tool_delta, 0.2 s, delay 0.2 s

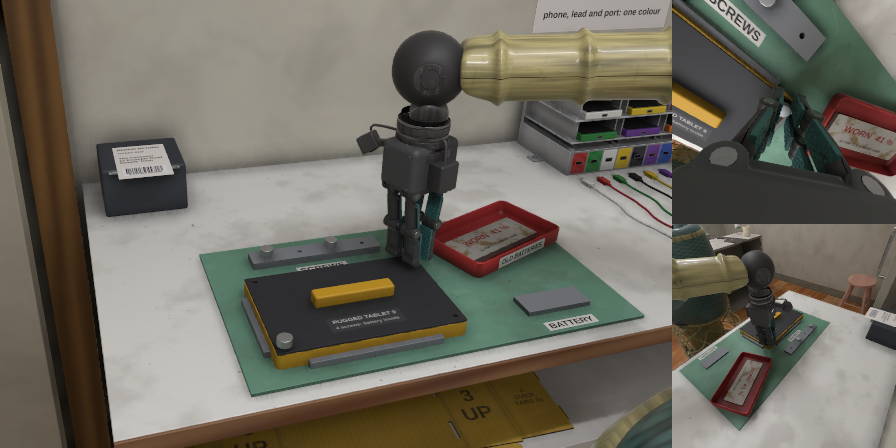R 118 464 817, 0 100 0, 74 0 67, 13. Camera 513, 2 47 88, 100 -5 0

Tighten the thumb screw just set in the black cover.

R500501500500500598494
